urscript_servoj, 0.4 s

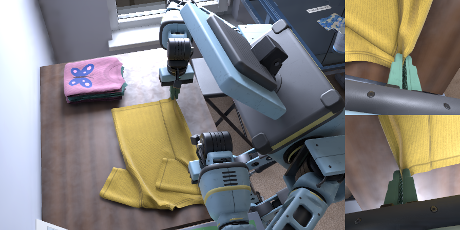R joints 137 62 -80 141 -78 96 -10, 371 -235 34, 7 1 -100, 100 1 7, 3. L joints 136 43 -80 138 101 -96 6, 370 149 34, 5 0 -100, -100 -1 -5, 4. Torso joints 209. Base. Camera 591 646 985, -15 -63 -76, -97 23 0
servoj([2.3834, 1.0829, -1.4043, 2.4692, -1.3682, 1.6761, -0.1765]) # right
rq_move(247) # right
servoj([2.3676, 0.7455, -1.3941, 2.4018, 1.7693, -1.6796, 0.1101]) # left
rq_move(247) # left
set_torso([0.209])
set_base([0.000, 0.000, 0.0000])

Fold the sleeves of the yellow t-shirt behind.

servoj([2.3642, 1.0848, -1.4138, 2.4815, -1.3668, 1.6719, -0.1667]) # right
rq_move(249) # right
servoj([2.3514, 0.7441, -1.4033, 2.4220, 1.7655, -1.6733, 0.1302]) # left
rq_move(254) # left
set_base([0.000, 0.000, -0.0001])
